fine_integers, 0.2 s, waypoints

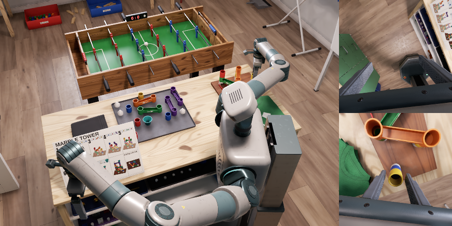R -191 -878 111, 0 0 -100, -15 -99 -1, 54. L 628 271 501, 0 0 -100, 0 -100 0, 128. Base. Camera 295 916 1610, 3 -70 -72, -100 -3 -2
-19080,-87838,11070,-31283,2296,-71,5394,62833,27123,50065,-31406,-19,39,12800,0,0,0

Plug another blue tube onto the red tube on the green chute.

-18878,-87707,14866,-31349,2288,-76,5394,62837,27171,50057,-31418,-18,27,12800,-4,24,11
